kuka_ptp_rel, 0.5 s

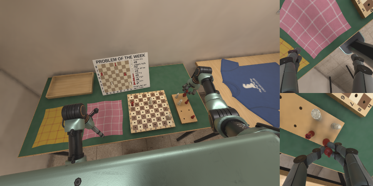R joints 25 25 59 25 -84 -43, 541 -445 99, 6 3 -100, 86 50 7, 3, tips 0 -10 144, 12 10 146, -12 9 146. L joints -11 -2 122 -2 -111 43, 346 231 158, 0 0 -100, -72 -70 0, 126, tips 0 75 145, 12 -74 147, -12 -74 147. Torso joints 861. Base. Head -9 57. Camera 122 -11 829, 53 -8 -84, -15 -99 0

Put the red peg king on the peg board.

R: PTP_REL {A1 -0.20, A2 0.94, A3 16.23, A4 1.08, A5 -14.52, A6 5.23}
R: GRIP(0.0)
R: SET_thumb({thumb_x 0.0, thumb_y 3.2, thumb_z -1.0})
R: SET_index({index_x 0.0, index_y -3.4, index_z -0.7})
R: SET_middle({middle_x 0.0, middle_y -3.5, middle_z -1.5})
L: PTP_REL {A1 0.09, A2 0.16, A3 -0.12, A4 0.20, A5 -0.01, A6 0.10}
